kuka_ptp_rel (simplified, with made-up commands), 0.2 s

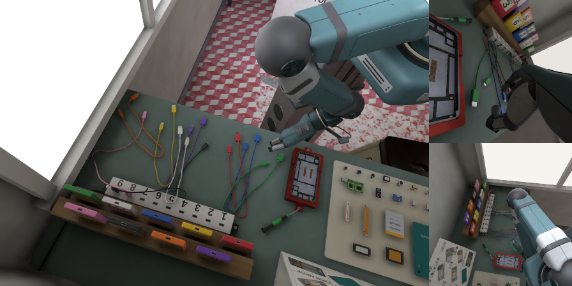R joints 98 93 140 -101 -21, 32 -218 842, -24 -18 -96, 15 -98 15, 21, tips 17 21 106, 17 72 108, 6 43 74. Torso joints 842. Base. Camera 290 -595 1599, -39 22 -89, 36 93 7

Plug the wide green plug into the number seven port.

PTP_REL {A1 -0.07, A2 0.16, A3 -0.01, A4 -0.18, A5 -0.38}
GRIP(21.4)
